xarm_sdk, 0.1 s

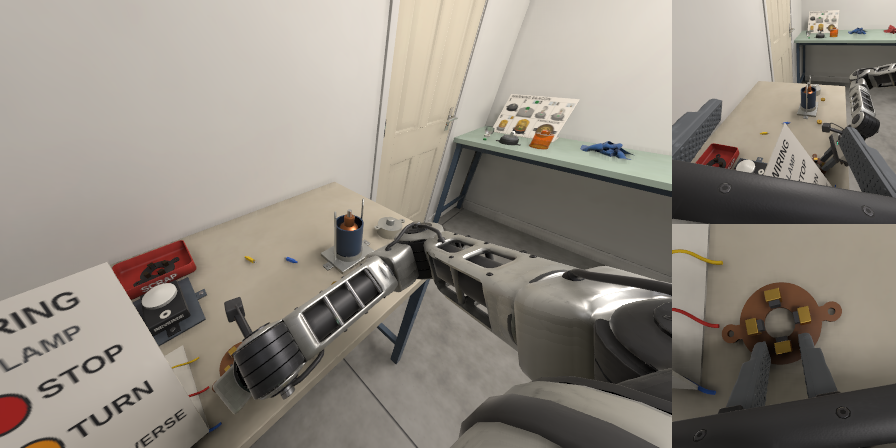R 351 10 21, 45 21 -87, 42 -91 0, 28. L 332 315 444, 45 -87 -18, -87 -40 -29, 110. Base. Head -29 36. Camera 117 -42 476, 71 -39 -59, -49 -87 0
right.set_servo_cartesian([350.5, 9.9, 20.7, -180.0, -29.9, 24.8])
right.set_gripper_position(217)
left.set_servo_cartesian([332.1, 314.7, 443.7, -122.6, -70.2, -121.5])
left.set_gripper_position(850)
base.move(0.0, 0.0, 0.0)
head.move(-29.0, 35.9)

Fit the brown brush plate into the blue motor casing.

right.set_gripper_position(1)
left.set_servo_cartesian([332.0, 314.6, 443.8, -122.6, -70.2, -121.5])
